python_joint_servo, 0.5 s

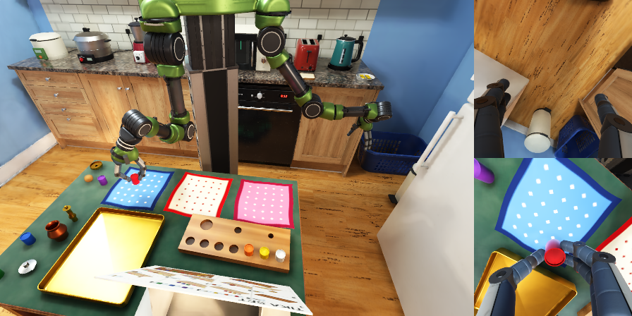R joints 34 -8 140 -29 -100 -147, 313 -439 904, -1 -1 -100, -17 99 -1, 21, tips 0 -19 144, 12 19 146, -12 19 146. L joints 65 32 63 -38 -110 -74, 253 740 772, 0 0 -100, -100 0 0, 126, tips 0 75 145, 12 -74 147, -12 -74 147. Torso joints 561. Base. Camera 1066 -264 1534, -74 25 -63, 32 95 0
right.servo_j([0.588, -0.138, 2.438, -0.502, -1.752, -2.569])
right.gripper.move(0.021)
right.move_thumb(0.000, -0.019, 0.144)
right.move_index(0.012, 0.019, 0.146)
right.move_middle(-0.012, 0.019, 0.146)
left.servo_j([1.132, 0.551, 1.108, -0.668, -1.919, -1.283])
left.gripper.move(0.126)
left.move_thumb(0.000, 0.075, 0.145)
left.move_index(0.012, -0.074, 0.147)
left.move_middle(-0.012, -0.074, 0.147)
torso.move(0.561)
base.move(0.000, 0.000, 0.000)

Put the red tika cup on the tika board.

right.servo_j([0.285, 0.010, 2.295, -0.471, -1.747, -2.584])
right.gripper.move(0.006)
right.move_thumb(0.000, -0.003, 0.139)
right.move_index(0.012, 0.007, 0.142)
right.move_middle(-0.012, 0.006, 0.142)
base.move(0.000, 0.000, 0.001)
